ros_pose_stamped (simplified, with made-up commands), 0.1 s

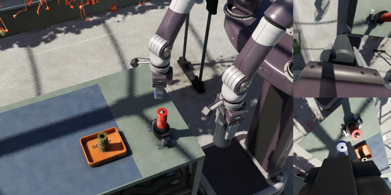R 479 -51 197, 0 -1 -100, 43 90 -1, 33. L 384 230 265, -1 0 -100, -11 -99 0, 59. Base. Camera 935 814 1278, -28 -60 -75, -91 42 0
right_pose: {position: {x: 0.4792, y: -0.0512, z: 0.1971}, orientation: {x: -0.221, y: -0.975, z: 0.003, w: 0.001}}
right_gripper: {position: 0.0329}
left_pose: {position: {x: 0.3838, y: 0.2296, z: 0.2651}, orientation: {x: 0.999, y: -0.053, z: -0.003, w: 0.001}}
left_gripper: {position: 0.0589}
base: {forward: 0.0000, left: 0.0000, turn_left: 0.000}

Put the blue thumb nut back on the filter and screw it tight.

right_pose: {position: {x: 0.4866, y: -0.0172, z: 0.1998}, orientation: {x: -0.029, y: -1.000, z: 0.001, w: 0.003}}
right_gripper: {position: 0.0229}
left_pose: {position: {x: 0.3842, y: 0.2298, z: 0.2651}, orientation: {x: 0.999, y: -0.053, z: -0.003, w: 0.001}}
left_gripper: {position: 0.0450}
